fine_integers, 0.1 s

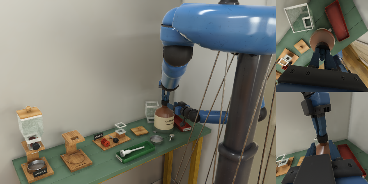R 449 -180 223, 98 -17 -8, -17 -98 0, 44. L 532 -196 240, -1 0 -100, -82 -58 0, 20. Base. Camera -544 894 841, 74 -58 -35, -61 -79 3
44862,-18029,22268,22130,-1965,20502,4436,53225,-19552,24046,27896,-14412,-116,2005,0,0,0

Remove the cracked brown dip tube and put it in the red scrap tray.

44870,-18020,22267,22131,-1964,20501,4436,53304,-19594,24874,27898,-14429,-98,12,-10,7,0
